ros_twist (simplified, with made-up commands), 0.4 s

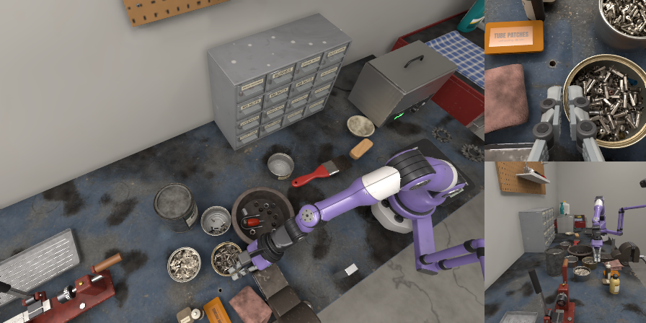R 428 308 42, 53 49 -70, 71 -70 4, 5. Camera 404 399 748, 11 -50 -86, -97 -26 2

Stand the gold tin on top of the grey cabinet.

twist: {linear: {x: -0.002, y: -0.010, z: 0.139}, angular: {x: 0.00, y: -0.01, z: -0.03}}
gripper: {position: 0.000}
